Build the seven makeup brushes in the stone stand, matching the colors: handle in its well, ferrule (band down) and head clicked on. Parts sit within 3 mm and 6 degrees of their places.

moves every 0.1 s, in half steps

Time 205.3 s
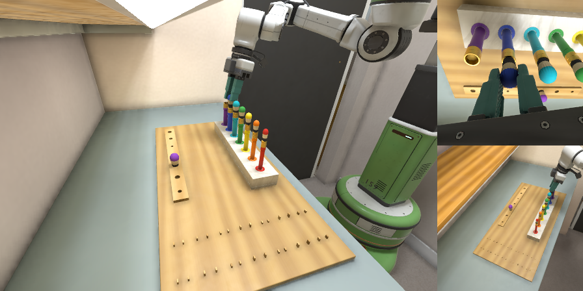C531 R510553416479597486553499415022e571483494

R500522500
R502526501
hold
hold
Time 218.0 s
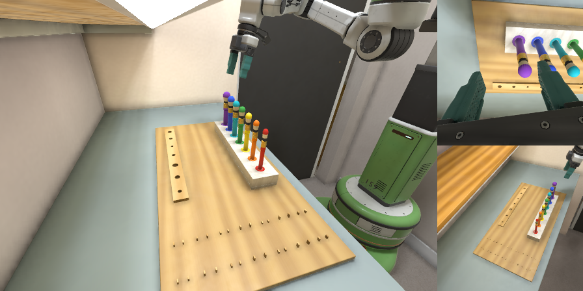C531 R516537441479597487553500415070e592476506

hold
hold
hold
hold
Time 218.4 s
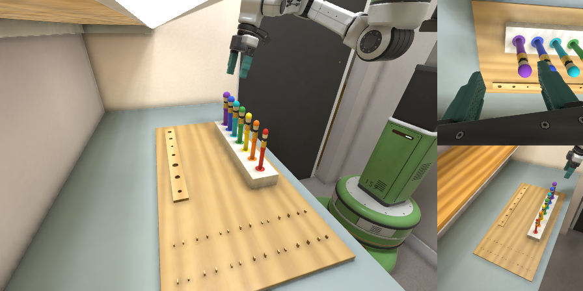C531 R516537441479597487553500415070e592476506

done
